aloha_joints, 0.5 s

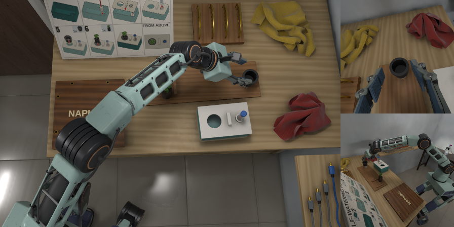R joints 8 53 -10 59 -35 40 -115, 767 -312 147, 39 -59 -71, -83 -56 1, 60. Torso joints 254. Base. Camera 318 -257 1105, 22 10 -97, 42 -91 0
[0.142, 0.922, -0.179, 1.028, -0.612, 0.695, -1.999, 0.44, 0.254, 0.000, 0.000, 0.000]

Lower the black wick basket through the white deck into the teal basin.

[0.180, 1.033, -0.170, 0.924, -0.608, 0.677, -2.006, 0.56, 0.254, 0.000, 0.000, 0.000]
